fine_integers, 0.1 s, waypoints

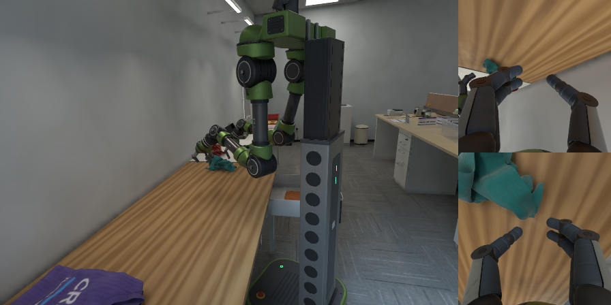R 584 -276 893, 5 2 -100, -80 -60 -5, 39, tips 0 -29 145, 12 27 147, -12 27 147. L 537 89 982, 50 -36 -79, 61 79 3, 39, tips 0 28 145, 12 -27 146, -12 -27 146. Base. Camera -444 1118 1411, 58 -77 -27, -80 -59 -6
58398,-27589,89306,-27727,13898,-571,3871,0,-2859,14535,1152,2736,14665,-1152,2709,14677,53682,8895,98242,8142,23548,-2485,3855,0,2850,14533,1152,-2725,14623,-1151,-2705,14642,0,0,0

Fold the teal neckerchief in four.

59033,-25816,84875,-25341,18516,-59,3867,0,-2865,14531,1151,2745,14658,-1152,2719,14671,53732,8905,98217,8144,23545,-2483,3852,0,2857,14528,1151,-2736,14617,-1151,-2715,14636,20,-29,-4
